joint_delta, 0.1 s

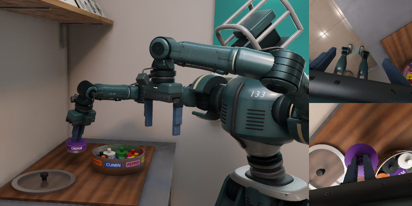R joints 76 75 -70 88 -112 95 -95, 461 -540 1000, 9 -29 -95, -96 -27 0, 14. L joints 117 11 -94 77 -65 97 -113, 461 4 1154, 0 0 -100, 0 -100 0, 110. Torso joints 405. Base. Camera 1039 723 1361, -60 -78 -15, -80 61 3

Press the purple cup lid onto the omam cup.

R499561513615529526538486 L500500500501500499500500 B500500500
